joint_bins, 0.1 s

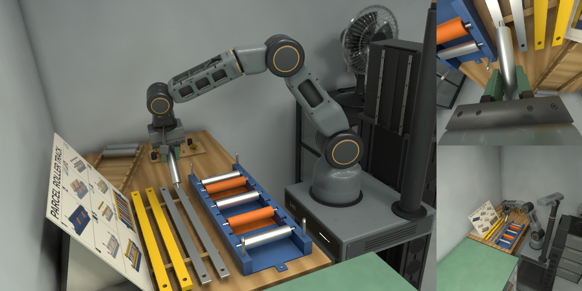R joints 16 25 86 -13 70 84, 518 -175 143, -7 -19 -98, 99 -10 -5, 27. Torso joints 398. Base. Camera 691 813 616, -28 -86 -42, -94 34 -8

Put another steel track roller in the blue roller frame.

119 124 134 131 138 105 0 128 128 128 128
